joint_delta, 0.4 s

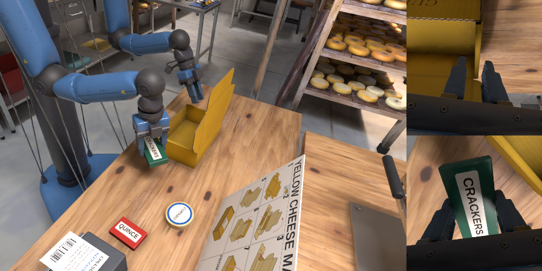R joints -4 8 103 2 -111 46, 480 -185 103, 0 3 -100, 67 74 2, 59. L joints -13 -2 115 -2 -85 0, 503 127 122, 45 -7 -89, 22 98 3, 26. Torso joints 736. Base. Camera 770 -690 643, -20 75 -63, 93 36 13

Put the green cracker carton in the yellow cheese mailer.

R415550456498491417498 B500500500
